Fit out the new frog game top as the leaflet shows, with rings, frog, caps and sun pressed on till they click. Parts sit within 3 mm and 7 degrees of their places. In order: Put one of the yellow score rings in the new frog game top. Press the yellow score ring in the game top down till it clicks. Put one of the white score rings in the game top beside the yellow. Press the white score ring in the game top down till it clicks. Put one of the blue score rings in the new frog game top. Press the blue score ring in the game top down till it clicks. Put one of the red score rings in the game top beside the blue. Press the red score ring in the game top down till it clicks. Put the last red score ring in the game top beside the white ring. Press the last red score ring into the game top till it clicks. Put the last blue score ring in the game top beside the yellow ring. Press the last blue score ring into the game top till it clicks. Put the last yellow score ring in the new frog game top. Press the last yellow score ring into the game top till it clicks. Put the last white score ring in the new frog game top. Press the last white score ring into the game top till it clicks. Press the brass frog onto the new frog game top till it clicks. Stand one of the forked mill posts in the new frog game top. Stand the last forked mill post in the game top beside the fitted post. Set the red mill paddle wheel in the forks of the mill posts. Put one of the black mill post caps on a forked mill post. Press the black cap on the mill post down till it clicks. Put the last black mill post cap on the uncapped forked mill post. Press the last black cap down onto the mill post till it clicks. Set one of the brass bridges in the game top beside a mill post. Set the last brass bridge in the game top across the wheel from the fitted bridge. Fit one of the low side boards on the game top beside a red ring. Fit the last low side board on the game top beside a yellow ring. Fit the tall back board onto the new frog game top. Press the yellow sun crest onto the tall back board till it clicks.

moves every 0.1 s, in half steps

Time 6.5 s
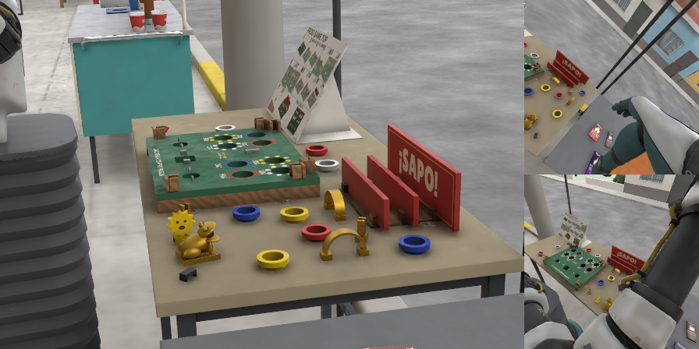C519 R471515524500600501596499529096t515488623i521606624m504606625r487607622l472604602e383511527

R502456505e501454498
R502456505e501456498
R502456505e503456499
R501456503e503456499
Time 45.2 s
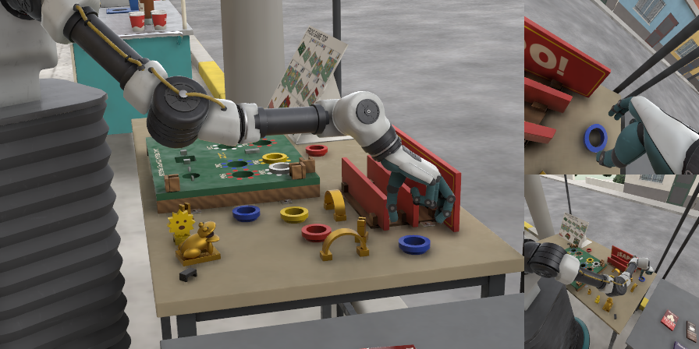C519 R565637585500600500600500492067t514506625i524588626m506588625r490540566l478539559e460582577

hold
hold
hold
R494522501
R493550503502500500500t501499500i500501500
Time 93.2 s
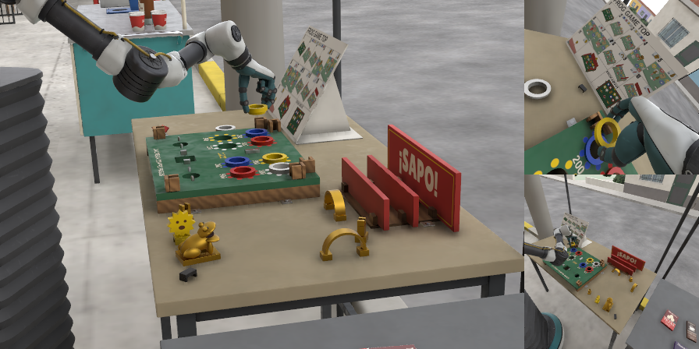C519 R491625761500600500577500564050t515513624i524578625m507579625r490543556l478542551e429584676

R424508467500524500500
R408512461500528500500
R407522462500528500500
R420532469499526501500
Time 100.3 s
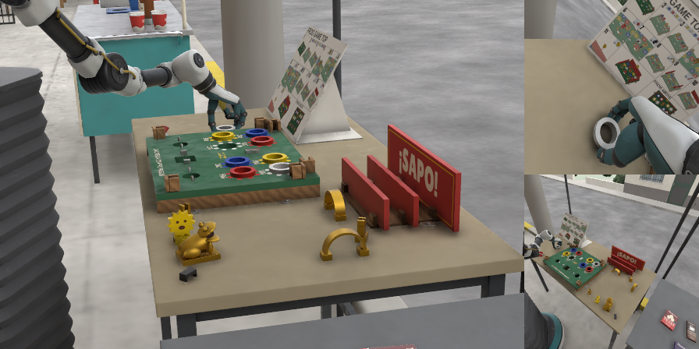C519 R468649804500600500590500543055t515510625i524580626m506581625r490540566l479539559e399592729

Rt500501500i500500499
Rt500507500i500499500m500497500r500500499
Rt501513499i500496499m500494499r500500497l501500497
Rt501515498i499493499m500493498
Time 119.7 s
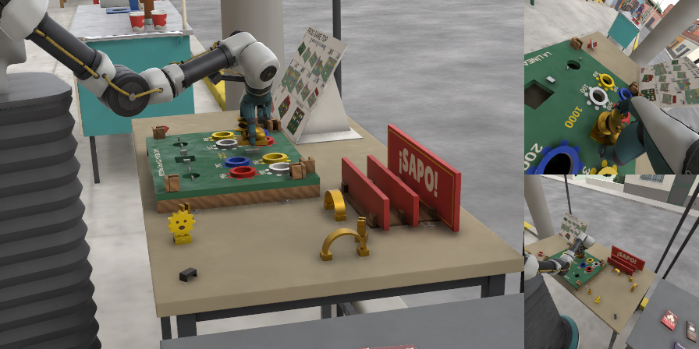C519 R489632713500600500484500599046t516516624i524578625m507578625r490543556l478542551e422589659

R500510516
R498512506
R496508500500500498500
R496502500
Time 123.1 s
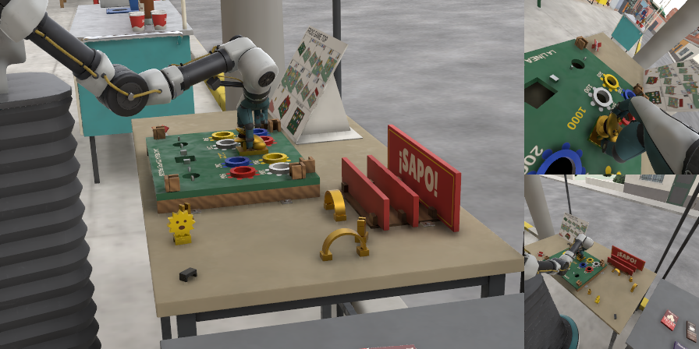C519 R487635714500600500482500598032t516526624i523572625m507574625r490541560l479540554e422589660

Rt501519495m499488497l500500498
R498498500t501516496i500492499m499490498r500501498l500501498
R496508498t501513497i500493499m500492498r500501498l500501498
R496520498t500510498i500495499m500493499
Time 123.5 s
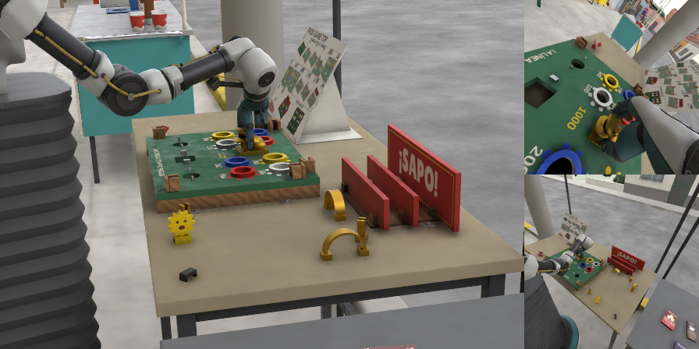C519 R487636714500600500482500598032t516526624i523572625m506573625r490542557l478541552e422589660

R494532496t500507498i500497499m500495499r500501499l500501499
R494536494t500505499i500498500m500496500
R494534494t500503500m500497500
Rt500507499i500497500m499496499
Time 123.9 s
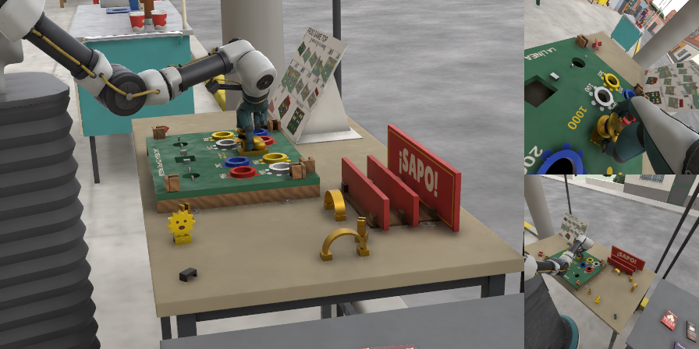C519 R487637714501600501482499598031t515526623i523572625m507573625r490543556l478542551e422589660

Rt501511498i500494499m499493499
hold
Ri500494499
R496522496t501510498
R498502498
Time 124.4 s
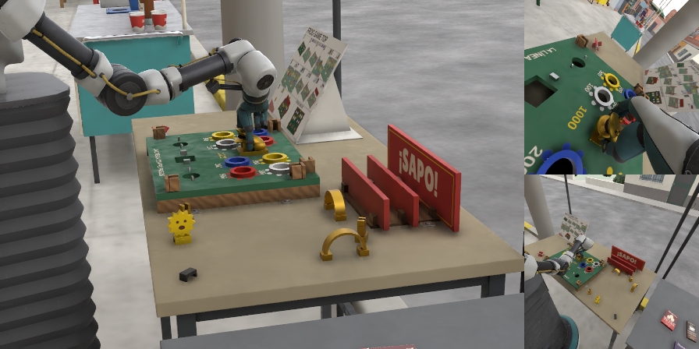C519 R487637714501600501482499598031t515527623i523572625m506573625r490543556l478542551e422589660

R500494498t500505499i500497500m500497499
R500490498t500499500i500500501m500499500
R498478498t500498500i500502500m500502500
R498456498t500496500i500504500m500504500
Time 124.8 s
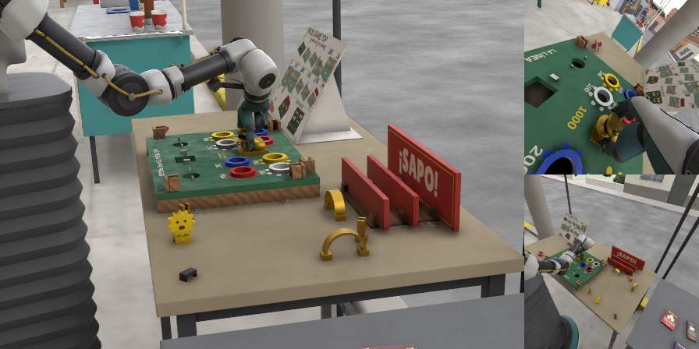C519 R487636714500600500482500598035t516525624i524574626m507575625r490543556l478542551e422589660

R498428500t500488500i500509499m500508499r500499502l500499501
R496406502t499487500i500509500m500508500r500499504l500500503
R496408504t499490500i500505500m500504500l500499504
R496426502r500499506
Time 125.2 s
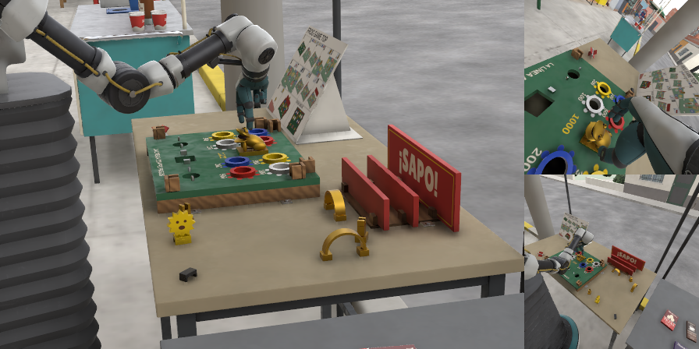C519 R487620714500600500482500598056t515512624i524583625m507583625r490542560l478541554e423587662

R498454502i500499500r500499505l501498504
R498476500r500499505
Rr500500502l501499503
Rt500500501r500500501
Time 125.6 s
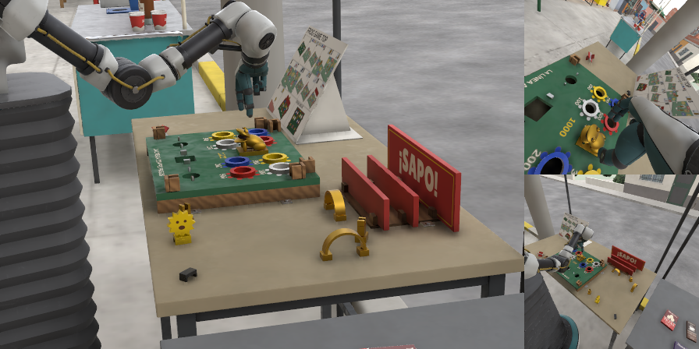C519 R487614714500600500482500598057t515511624i524582625m507583625r490540565l479539558e424586663

R496496502r500500501l500500502
Rl500500501
hold
hold
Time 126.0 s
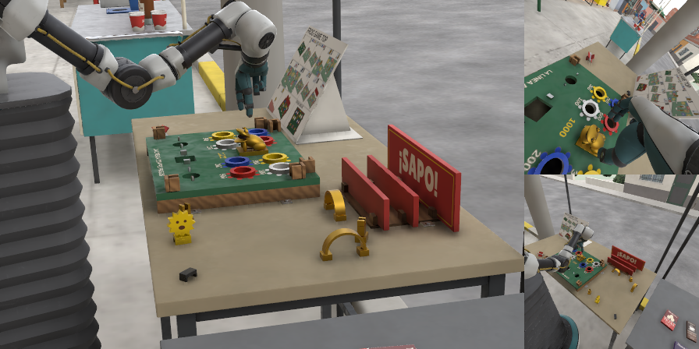C519 R487614714500600500482500598057t515511625i524582625m507583625r490540566l478539560e424586663

B500495500
R498498500 B499486500
B499475500
B498465499
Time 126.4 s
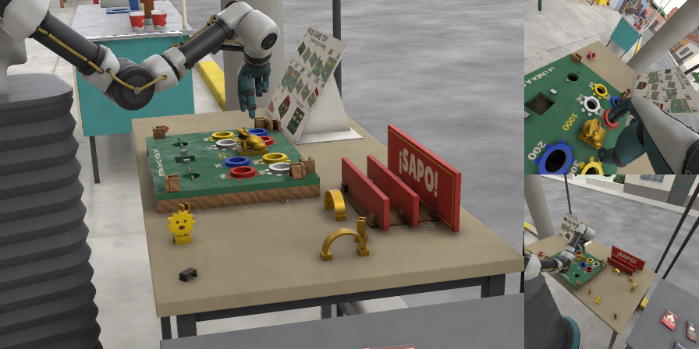C519 R489614709500600499482501598057t515511625i524582625m507583625r490540566l478539560e426586658

B498457499
B497452499
B498449499
B498449499
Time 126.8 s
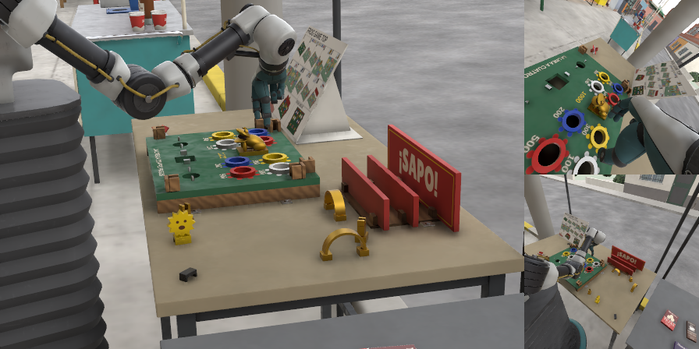C519 R498614688500600500482500598057t515511625i524582625m507583625r490540566l478539560e434586640

B498449499
B497453499
B497458499
B498467500
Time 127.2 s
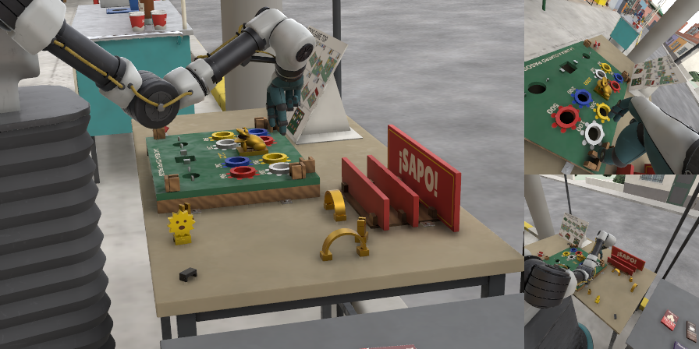C519 R506614670500600500483500598057t515511625i524582625m507583625r490540566l478539560e442585621

B499476500
B500486500
hold
hold
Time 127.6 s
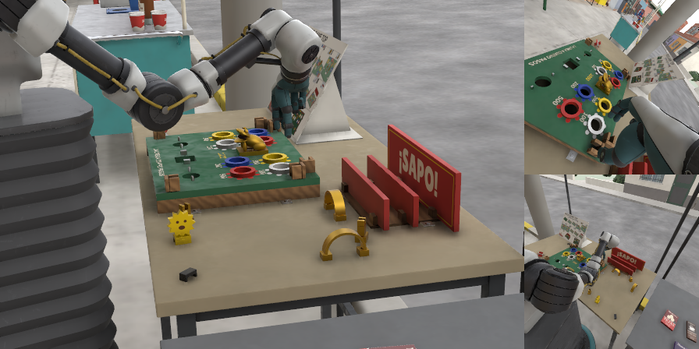C519 R508615666500600500483500598057t515511625i524582625m507583625r490540566l478539560e444585616

hold
hold
hold
hold
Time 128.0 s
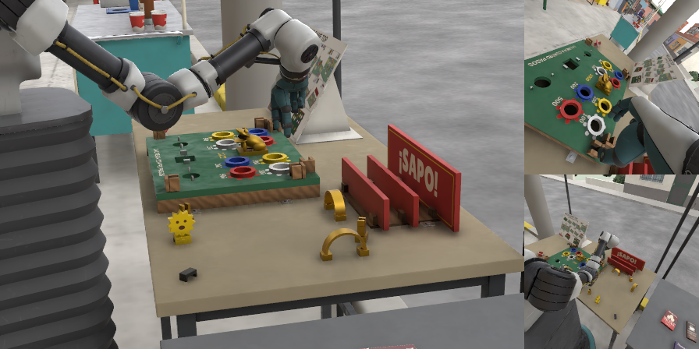C519 R508614666500600500483500598057t515511625i524582625m507583625r490540566l478539560e444586615

hold
hold
hold
hold
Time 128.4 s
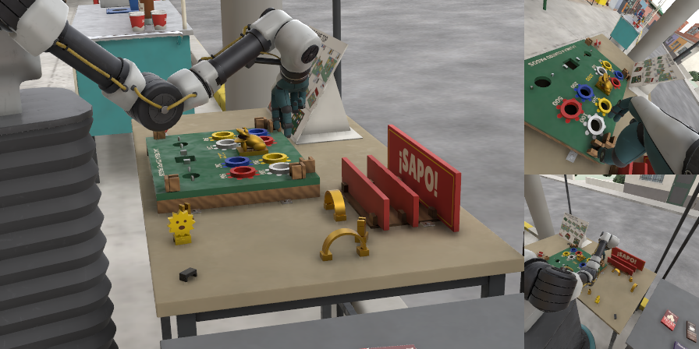C519 R508615666500600500483500598057t515511625i524582625m507583625r490540566l478539560e444586615

Rt501496500i499505501m499491497
Rt500488501i496514501m498474485
Rt500481499i494519499m499465466
Rt500482498i493516498m500474459
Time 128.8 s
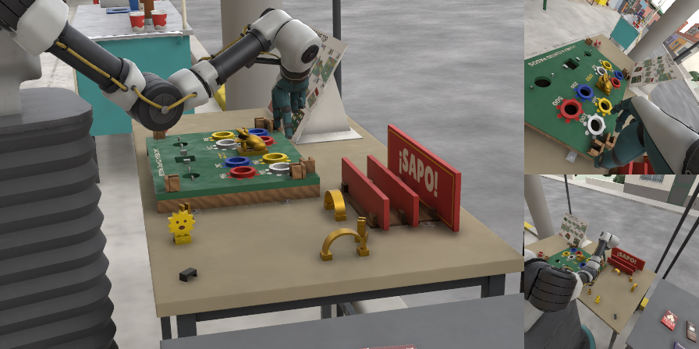C519 R508614666500600500483500598064t515496625i519599625m505550599r490540566l478539560e444586615

Rt500488498i495509498m501487470
hold
Rm501498493
Rm500500496
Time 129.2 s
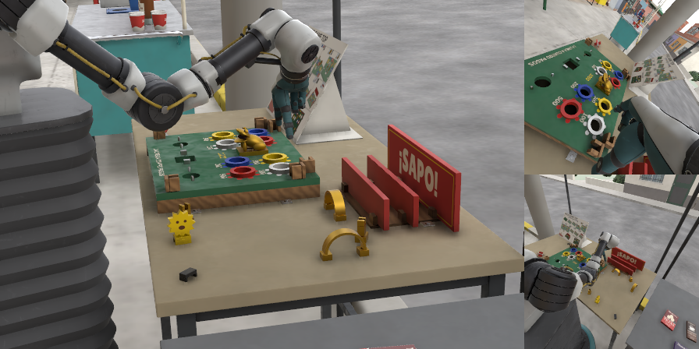C519 R508615666500600500483500598071t515488623i515604624m506543576r490540566l478539560e444586615

R498498498t500508501i500496501
R507502482500504500500t500517501i500488501
R519508459500508500500t500516501i500488501
R532514433500514500500t500513500i500491499
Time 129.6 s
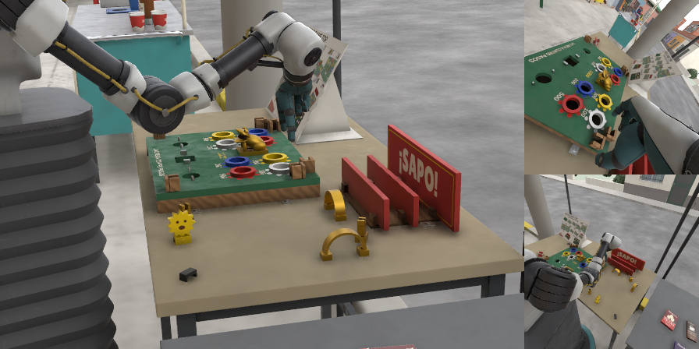C519 R510616661500600500486500599048t515504624i515591626m506543575r490540566l478539560e445587612

R541520415500520500500t500514500i500491499
R547522402500522500500t500514500i500489500
R549522400500522500500t500513500i500487500
R549522402500522500500i500488500
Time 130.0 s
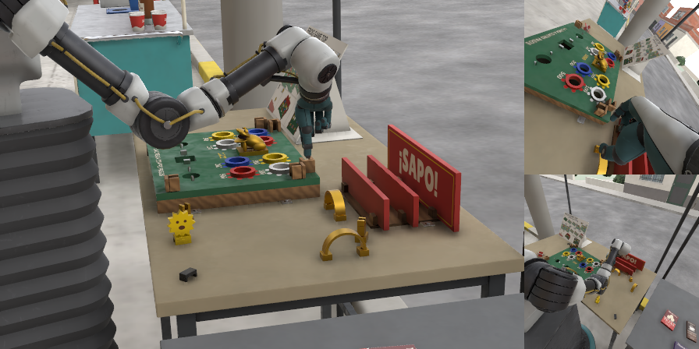C519 R520621642499600500501500600026t515520624i515578625m506543575r490540566l478539560e449590598

R549522402500522498500t500501500i500495500
R549524402500522498500t500501500i500495500
R549524400500522500500m500500499
R549522400500522500500t501510498i501489498m500500497r500500498l501500498
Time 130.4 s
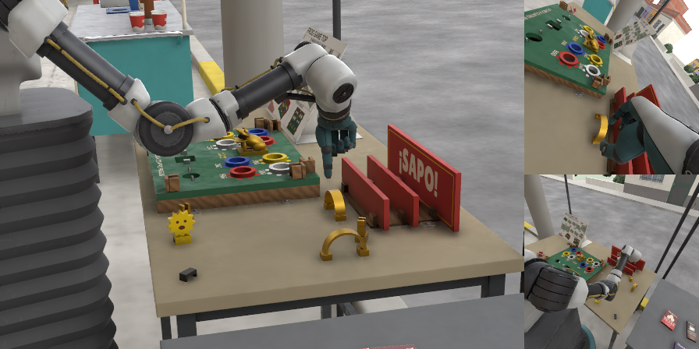C519 R530626623499600500515500599021t515522624i515572625m506543574r490540566l478539560e453590583

R549522400500522500500t500503499i500496499m501500500r500500499l501500500
R547522402500520498500t500499500i499502500m500500501r500500501
R545520408500520498500i499505501r500500501l500500501
R538514425500516498500t500497501
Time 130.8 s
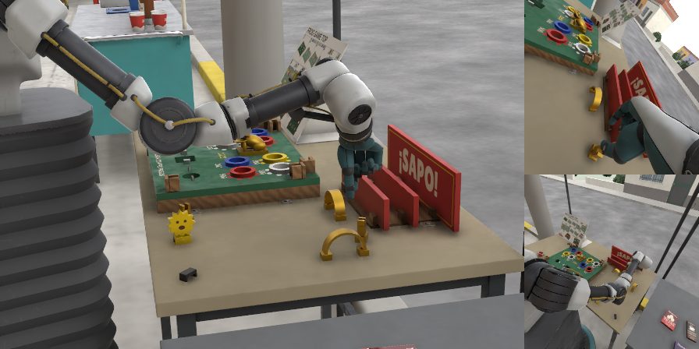C519 R539631604500600500529500596019t515523624i515571625m506543574r490540566l479539559e456587572

R526508445500512500500
R513502472
R502500490
R498498502500502498500
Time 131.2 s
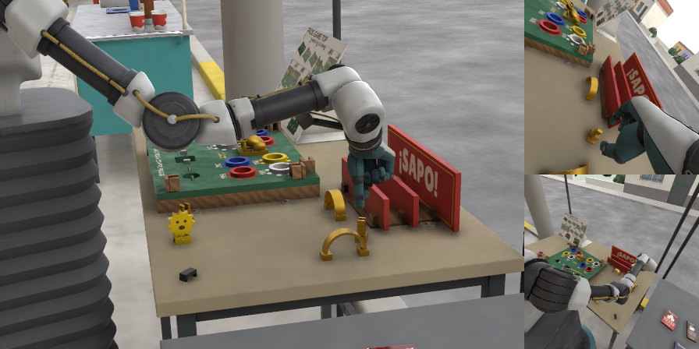C519 R542632598499600500532500595020t515522624i515571625m506543574r490540566l479539560e458584569

hold
R496496502
hold
hold
R496516502498496500500
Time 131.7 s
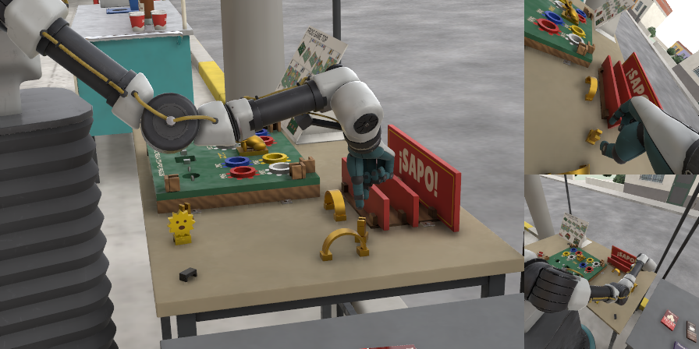C519 R542632598500600500533500594020t515522624i515571625m506543574r490540566l479539560e458585568

R496534506498492500500
R496546508
R498544504500496500500t500502500
R498542500t500507499i500495499m500500499r500500499l500500499
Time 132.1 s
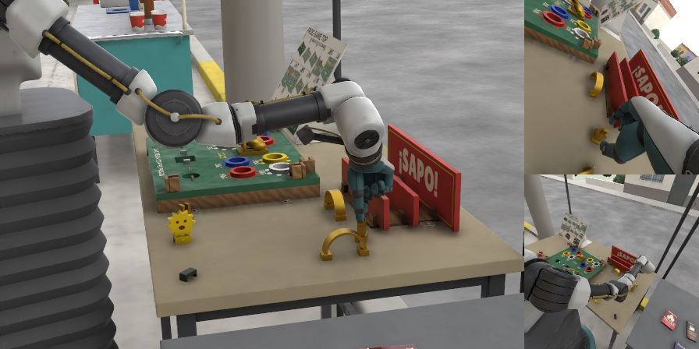C519 R542641599500600500530500596020t515522624i515571625m506543574r490540566l479539560e459583572

R498532500t500505500i500496500m500501500r499500500l500500501
R496518502t500504500i500496500l500500501
R496506502t500503500i500497500m500500501
R496500500t500503500i500496500
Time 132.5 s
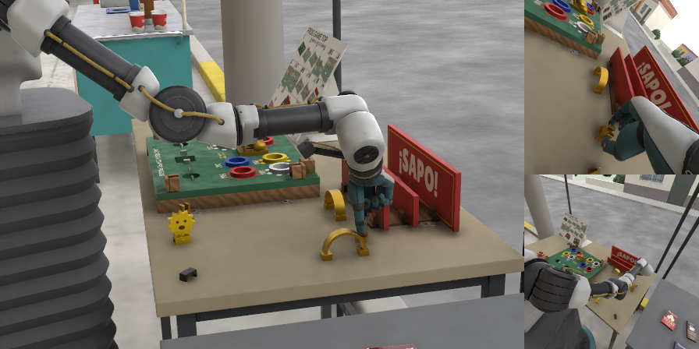C519 R542646599499600500529500596012t515528624i515567625m506544574r489540566l479539560e460582574

Rt500503500i500496500r501500500
Rt500499500i500496500l500500499
Rt500498500i500496500
Rt500499500i499500500
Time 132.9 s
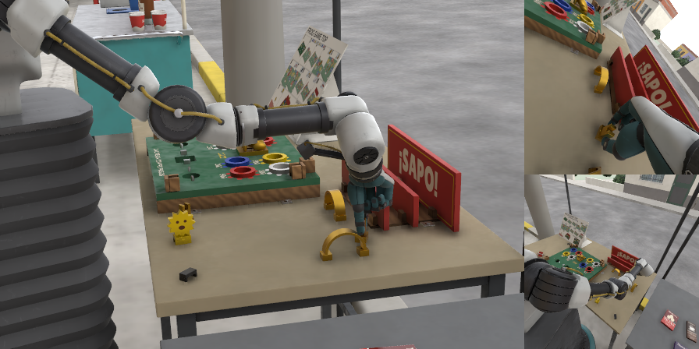C519 R542646599500600500529500596009t515529624i516563625m506543574r490540566l478539559e460582574

Rt501507498i501494498m500500499r500500499
Rt501515496i502488496m500500497r500500497l501500497
Rt502519494i503483494
Rm500500497r500500497
R496480502m500500497r500500497l501501498
